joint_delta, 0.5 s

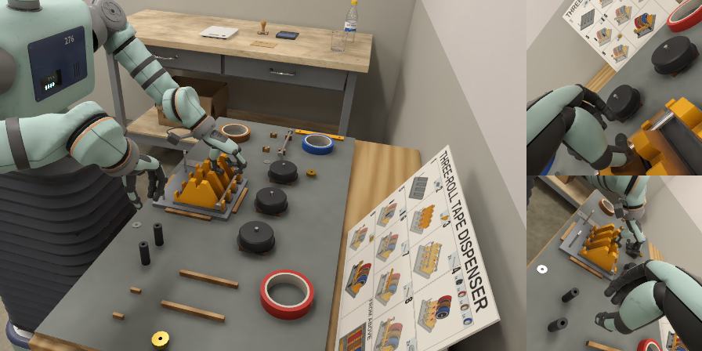R joints 51 84 -42 115 127 -68 -16, 435 -248 170, 0 -1 -100, 31 95 -1, 22, tips 12 22 105, 20 56 105, 5 56 105. L joints 46 12 -41 104 36 -116 95, 514 4 85, 15 -3 -99, -99 -4 -15, 12, tips 14 -21 91, 15 -56 92, 5 -36 62. Torso joints 237. Base. Camera 775 -786 621, -18 82 -54, 97 25 5

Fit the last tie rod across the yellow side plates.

R500501500501501500500499t500499500i500500500m500500500 L481591607553606492412498t500499500i500500500m500500500 B500500500
